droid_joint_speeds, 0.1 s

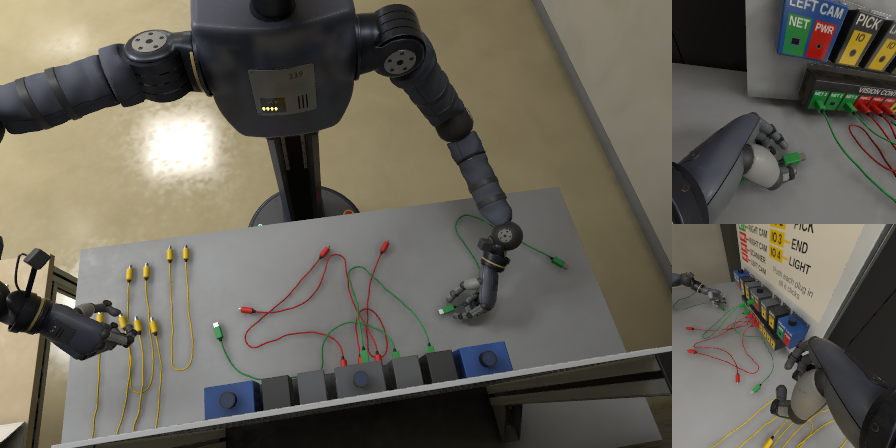R joints 99 76 -107 88 136 -62 -31, 490 -352 294, -29 37 -88, 78 62 0, 14, tips 17 26 106, 18 68 107, 6 43 74, -10 40 66, -22 40 59. L joints -1 34 5 75 90 -48 -14, 505 355 25, 12 -72 -68, -99 -17 0, 14, tips 15 -26 124, 15 -67 126, 6 -44 75, -10 -40 66, -21 -39 59. Torso joints 853. Base. Camera 709 10 1108, -40 7 -91, 15 99 1

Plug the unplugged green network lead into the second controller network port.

[0.00, 0.01, 0.00, 0.01, 0.00, 0.00, 0.00, 0.85, 0.000, 0.000, 0.000, 0.000, 0.000, 0.000, 0.000, 0.000, 0.000, 0.000, 0.000, 0.000, 0.000, 0.000, 0.000, 0.03, -0.07, 0.00, -0.13, 0.05, 0.01, -0.16, 0.85, 0.000, 0.000, 0.000, 0.000, 0.000, 0.000, 0.000, 0.000, 0.000, 0.000, 0.000, 0.000, 0.000, 0.000, 0.000, 0.000, 0.000, 0.000, 0.00]
